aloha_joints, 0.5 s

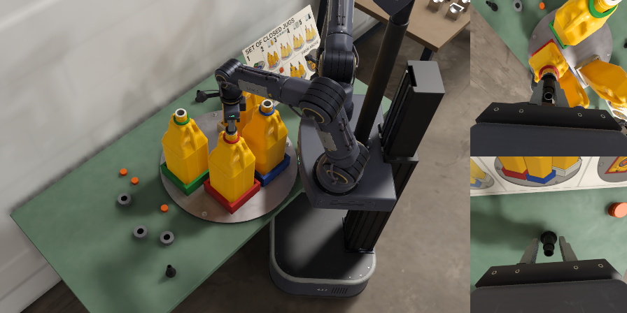R joints 95 46 5 126 14 -12 -66, 60 -447 18, 0 0 -100, -65 -76 0, 42. L joints -28 23 1 96 -19 72 44, 413 69 401, 0 0 -100, 12 -99 0, 20. Torso joints 573. Base. Camera 346 1067 1620, 3 -58 -81, -100 -5 0
[-0.493, 0.404, 0.021, 1.683, -0.328, 1.253, 0.767, 0.18, 1.657, 0.805, 0.092, 2.197, 0.243, -0.216, -1.145, 0.38, 0.573, 0.000, 0.000, 0.000]

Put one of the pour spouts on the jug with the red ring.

[-0.491, 0.416, 0.018, 1.701, -0.332, 1.224, 0.772, 0.00, 1.657, 0.804, 0.092, 2.197, 0.243, -0.216, -1.145, 0.38, 0.573, 0.000, 0.000, 0.000]
